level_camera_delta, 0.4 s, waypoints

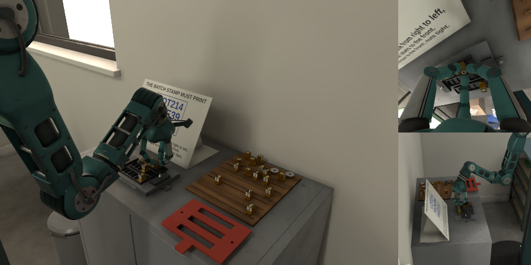R -125 473 790, -6 99 14, -21 13 -97, 14, tips 0 -16 152, 10 6 152, -15 8 153. Base. Camera 1426, 0 43 90, 100 0 0

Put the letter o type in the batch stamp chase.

R498506502487500497486t500504499i500499499m503497499 B500500500
